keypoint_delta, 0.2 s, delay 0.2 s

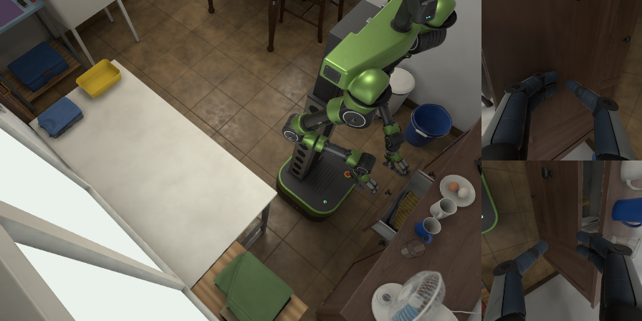R 580 1551 552, 51 79 -35, 59 -62 -52, 44, tips 0 -31 146, 12 30 147, -12 30 147. L 845 1707 698, 52 54 -67, -36 84 40, 12, tips 0 15 145, 12 -14 146, -12 -13 147. Base. Camera 1827, -3 91 42, 100 3 0

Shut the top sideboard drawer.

R500500500498503502503497497t500500500i500500500m500500500 L529501473500502500505488495t500500499i500500501m500485503 B500500500
